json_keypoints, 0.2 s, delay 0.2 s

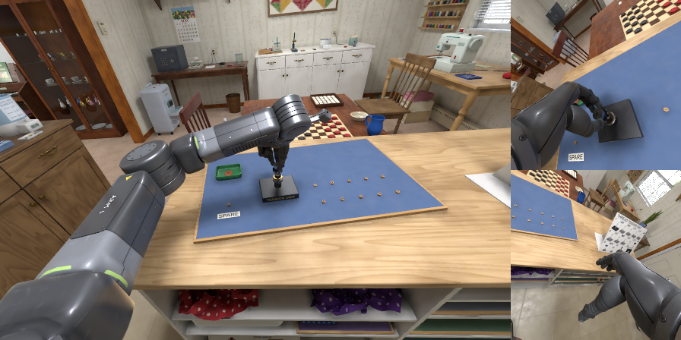R 428 -264 300, 0 0 -100, 100 0 0, 96, tips 15 -12 123, 21 106 124, 4 106 125, -13 107 122, -28 104 102. L 623 286 127, 1 0 -100, -63 -78 -1, 18, tips 13 -31 124, 24 -63 125, 6 -63 124, -10 -40 63, -21 -39 57. Base. Head 31 29. Camera 159 53 493, 66 46 -60, 52 -85 -8
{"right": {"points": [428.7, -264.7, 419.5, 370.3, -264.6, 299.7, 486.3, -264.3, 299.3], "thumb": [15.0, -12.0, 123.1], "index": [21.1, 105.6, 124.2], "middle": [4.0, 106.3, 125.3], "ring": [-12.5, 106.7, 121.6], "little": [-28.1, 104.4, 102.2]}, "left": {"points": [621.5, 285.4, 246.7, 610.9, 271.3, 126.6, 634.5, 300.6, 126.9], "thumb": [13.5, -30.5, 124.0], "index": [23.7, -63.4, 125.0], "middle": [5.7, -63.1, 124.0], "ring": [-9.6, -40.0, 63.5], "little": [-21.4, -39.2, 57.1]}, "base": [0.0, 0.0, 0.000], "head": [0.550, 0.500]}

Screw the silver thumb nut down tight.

{"right": {"points": [428.9, -264.3, 419.7, 370.5, -264.1, 299.9, 486.5, -263.9, 299.5]}, "left": {"points": [622.9, 286.5, 246.0, 615.3, 278.2, 126.0, 630.5, 295.0, 126.0], "thumb": [16.5, -40.9, 121.6], "index": [22.9, -59.0, 124.0], "middle": [5.8, -60.4, 123.6], "ring": [-9.5, -40.0, 58.8], "little": [-20.5, -39.7, 54.4]}}
